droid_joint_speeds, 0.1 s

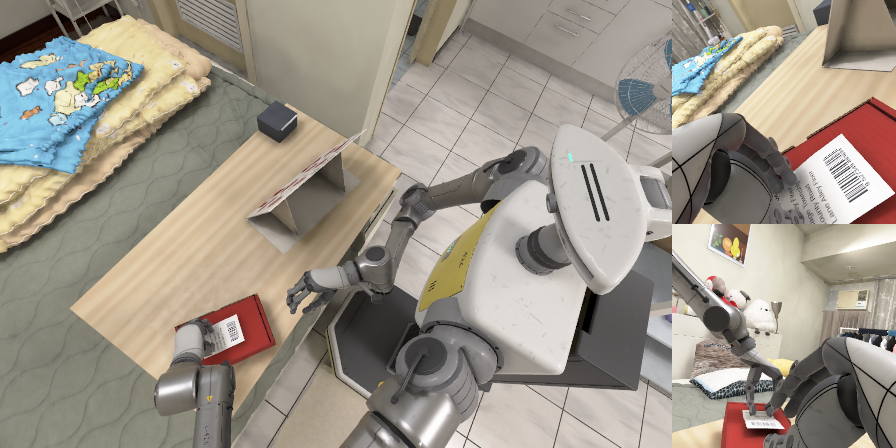R joints 24 13 -82 118 -35 -50 86, 354 224 303, 18 71 -68, 73 37 57, 24, tips 15 30 134, 26 71 135, 7 71 135, -11 43 71. L joints 42 89 -80 115 69 -15 16, 519 413 208, -5 -10 -99, -85 53 -1, 24, tips 15 -30 135, 25 -70 135, 6 -72 136, -11 -70 131. Torso joints 774. Base. Camera 271 349 1140, 15 -41 -90, -83 -54 11

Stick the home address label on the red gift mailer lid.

[0.00, 0.00, 0.00, 0.01, 0.00, -0.01, -0.01, 0.77, 0.000, 0.000, 0.000, 0.000, 0.000, 0.000, 0.000, 0.000, 0.000, 0.000, 0.000, 0.000, 0.00, 0.00, 0.00, 0.00, -0.01, 0.00, 0.01, 0.56, 0.000, 0.000, 0.000, 0.000, 0.000, 0.000, 0.000, 0.000, 0.000, 0.000, 0.000, 0.000, 0.000, 0.000, 0.000, 0.00]
